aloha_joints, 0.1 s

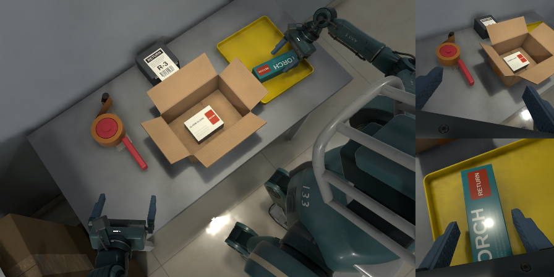R joints -4 54 6 86 -89 77 -77, 408 -416 804, 27 56 -79, 91 -42 1, 72. L joints 11 54 17 120 -85 80 -27, 433 287 1075, 51 -66 -56, -81 -59 -4, 110. Torso joints 395. Base. Camera 204 263 1906, 20 -25 -95, -79 -61 -1
[0.192, 0.949, 0.305, 2.092, -1.479, 1.403, -0.478, 1.00, -0.071, 0.946, 0.097, 1.500, -1.549, 1.341, -1.340, 0.65, 0.395, 0.000, 0.000, 0.000]

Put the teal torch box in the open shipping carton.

[0.192, 0.949, 0.305, 2.092, -1.478, 1.403, -0.478, 1.00, -0.041, 0.909, 0.045, 1.464, -1.584, 1.308, -1.359, 0.64, 0.395, 0.000, 0.000, 0.000]
